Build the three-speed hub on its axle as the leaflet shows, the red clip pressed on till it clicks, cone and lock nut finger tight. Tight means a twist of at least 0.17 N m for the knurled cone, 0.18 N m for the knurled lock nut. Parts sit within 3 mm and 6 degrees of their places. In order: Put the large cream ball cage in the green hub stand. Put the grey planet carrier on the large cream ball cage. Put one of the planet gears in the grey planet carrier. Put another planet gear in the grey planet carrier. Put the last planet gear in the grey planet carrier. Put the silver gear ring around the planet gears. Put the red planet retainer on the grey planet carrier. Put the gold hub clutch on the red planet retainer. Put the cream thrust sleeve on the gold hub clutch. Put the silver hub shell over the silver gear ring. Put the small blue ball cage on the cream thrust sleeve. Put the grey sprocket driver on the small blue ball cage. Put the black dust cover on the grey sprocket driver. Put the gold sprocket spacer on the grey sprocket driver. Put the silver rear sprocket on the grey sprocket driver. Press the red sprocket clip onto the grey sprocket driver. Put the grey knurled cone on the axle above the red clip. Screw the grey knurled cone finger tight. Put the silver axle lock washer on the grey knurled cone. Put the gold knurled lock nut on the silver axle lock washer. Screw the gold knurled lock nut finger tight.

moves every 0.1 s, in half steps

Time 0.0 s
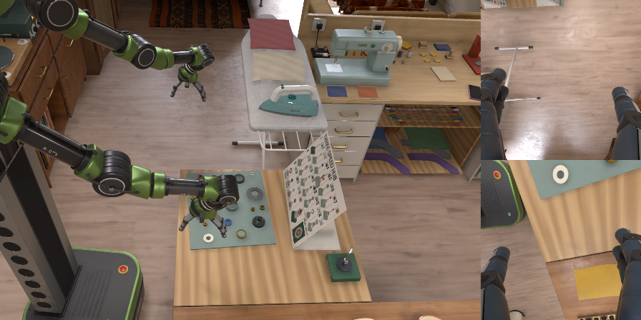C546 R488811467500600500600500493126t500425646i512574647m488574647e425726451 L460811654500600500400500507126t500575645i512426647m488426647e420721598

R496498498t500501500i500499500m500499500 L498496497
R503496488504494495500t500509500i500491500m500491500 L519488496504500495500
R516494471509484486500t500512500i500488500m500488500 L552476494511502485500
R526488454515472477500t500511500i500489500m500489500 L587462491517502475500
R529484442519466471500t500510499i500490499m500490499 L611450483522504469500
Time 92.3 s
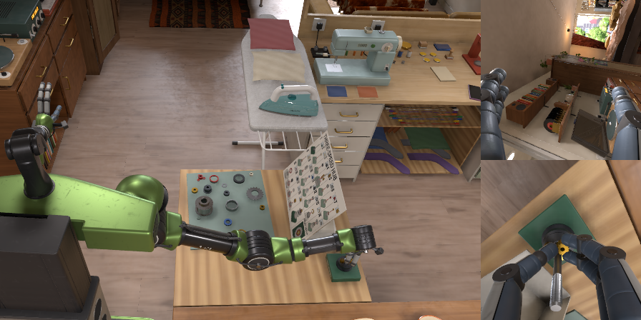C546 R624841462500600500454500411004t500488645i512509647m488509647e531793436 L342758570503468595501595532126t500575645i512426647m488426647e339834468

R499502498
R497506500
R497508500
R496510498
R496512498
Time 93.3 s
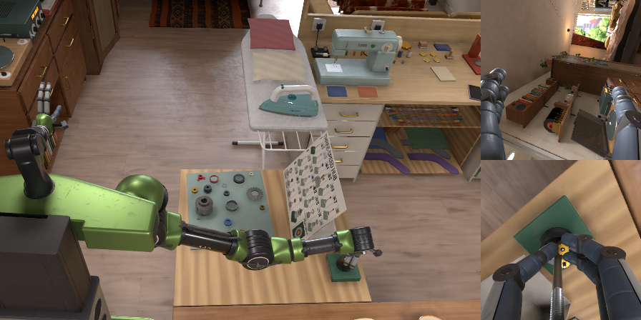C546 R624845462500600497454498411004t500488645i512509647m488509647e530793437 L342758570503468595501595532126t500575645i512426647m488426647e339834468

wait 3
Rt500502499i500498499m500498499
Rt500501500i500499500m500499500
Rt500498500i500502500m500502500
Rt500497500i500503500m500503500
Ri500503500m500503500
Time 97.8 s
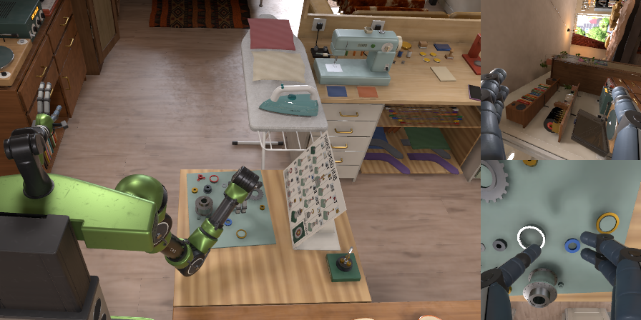C546 R519842523500600499518499402049t500466645i512532647m488532647e474834453 L342758571503468595501595532126t500575645i512426647m488426647e339834468

R458568595503480500500
R472570567503484500500
R486554538503490500500
hold
hold
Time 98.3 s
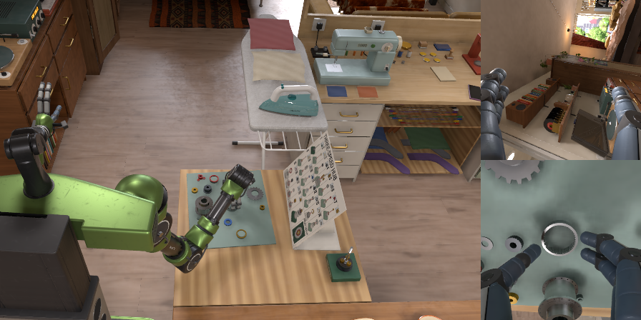C546 R514852534500600500527500404049t500466645i512532647m488532647e471834456 L342758570503468595501595532126t500575645i512426647m488426647e339834468

R498504501502498499500
R499500498
hold
R499498498500500500500
R499502498
R499506498
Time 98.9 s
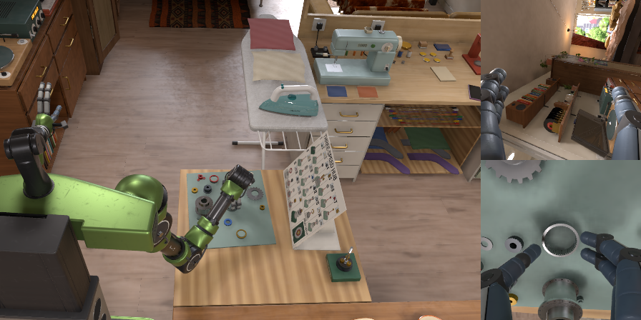C546 R514853534500600500528500404049t500466645i512532647m488532647e471834456 L342758570503468595501595532126t500575645i512426647m488426647e339834468

R499510498
R499514498
R499512498
R499510498
hold
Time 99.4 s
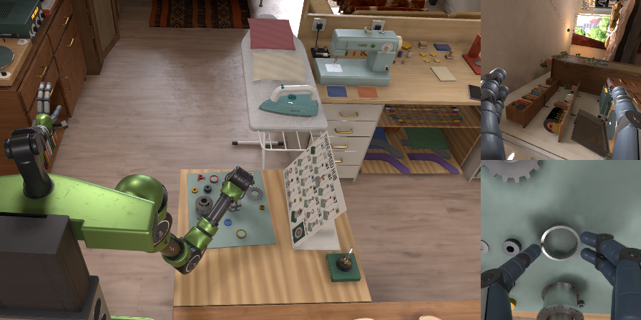C546 R514855534500600500527500404049t500466645i512532647m488532647e471835455 L342758571503468595501595532126t500575645i512426647m488426647e339834468

hold
hold
Rt500504500i500495500m500495500
Rt500505500
Rt500505500i500494500m500495500
Rt500505500i500494500m500494500
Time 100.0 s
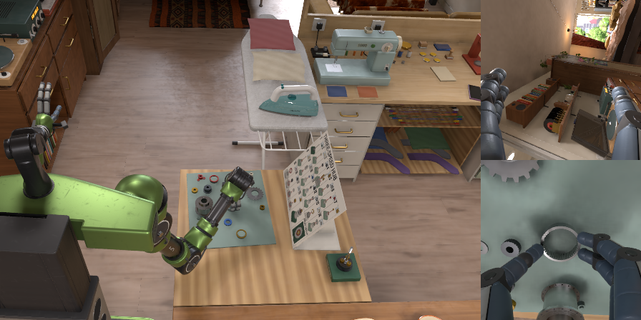C546 R514856534500600500527500404041t500470645i512528647m488528647e470835455 L342758571503468595501595532126t500575645i512426647m488426647e339834468

Rt500505500i500494500m500494500
Rt500505500i500494500m500494500
Rt500505500i500494500m500494500
R500502500t500501499i500498499m500498499
Rt500505498i500495498m500496498
Rt500507498i500494498m500494498
L499498498
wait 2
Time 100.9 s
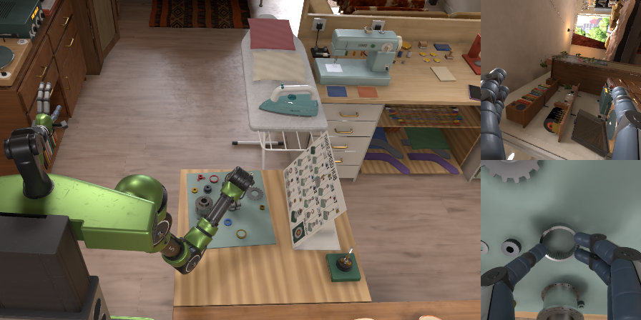C546 R514855534500600500527500404034t500474645i512524647m488524647e471835455 L342758570503468595501595532126t500575645i512426647m488426647e339834468

R499490498
R499480498
R499462496500504500500
R501446492500506500500
R506432474500512500500
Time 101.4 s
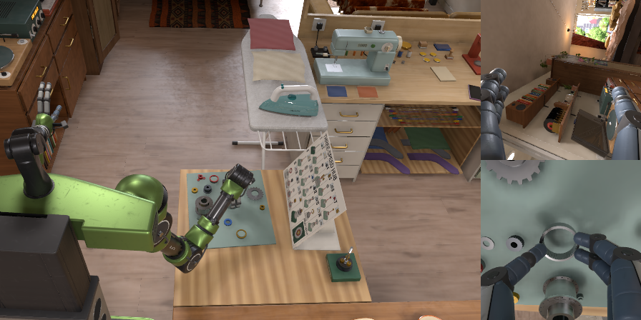C546 R514850534500600500526500403033t500474645i512524647m488524647e471834456 L342758571503468595501595532126t500575645i512426647m488426647e339834468

R513422453500514500500
R526420424500520500500
R540420402500524500500
R552428385500528500500
R562436378500528500500
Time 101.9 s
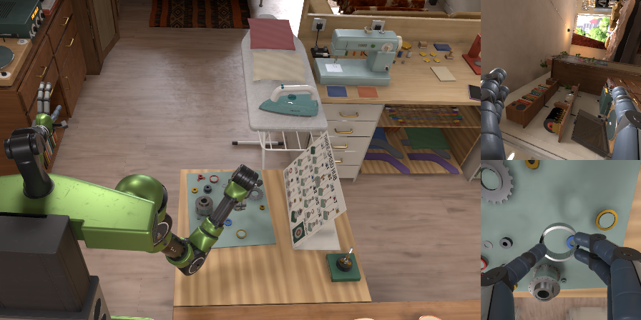C546 R521836518500600501512501401033t500474645i512524647m488524647e475834454 L342758571503468595501595532126t500575645i512426647m488426647e339834468

R571444376498530501500
R579450378498532501500
R587452382497534500500
R595456386497536500500
R601458391499536498500
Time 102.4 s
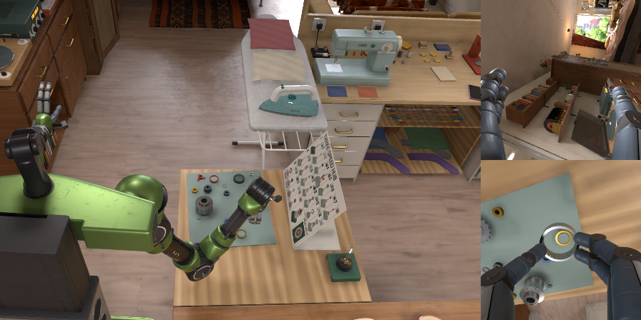C546 R537827496500600500490500400033t500474645i512524647m488524647e482833448 L342758571503468595501595532126t500575645i512426647m488426647e339834468

R607460395500536500500
R613464400500530500500
R618466407500526500500
R622466413499520498500
R627468420499518498500
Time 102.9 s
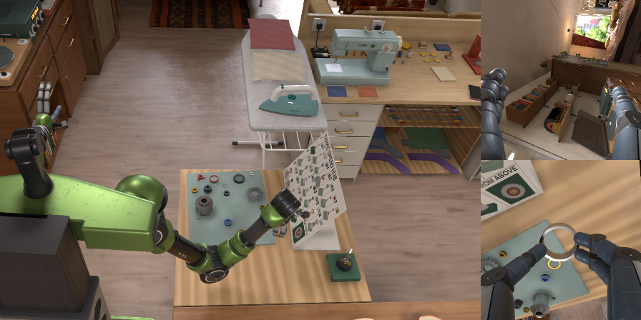C546 R559821479499600501472500404033t500474645i512524647m488524647e496827443 L342758571503468595501595532126t500575645i512426647m488426647e339834468

R630468427499516498500
R635470434499516498500
R639472443499516498500
R641474449499516498500
R645476458500516497500
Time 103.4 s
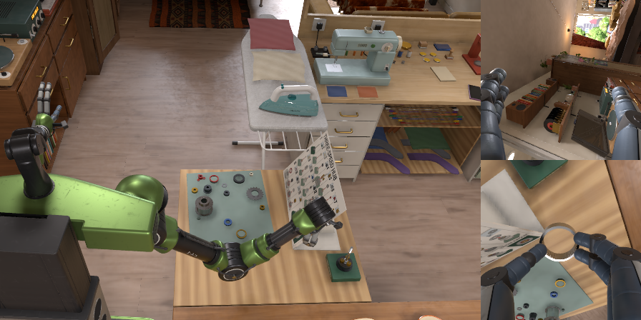C546 R586816468499600500462499407033t500474645i512524647m488524647e512816439 L342758571503468595501595532126t500575645i512426647m488426647e339834468

R646478465500518497500
R643482475500518497500
R635486485500518497500
R620492494500516497500
R603498499500514497500
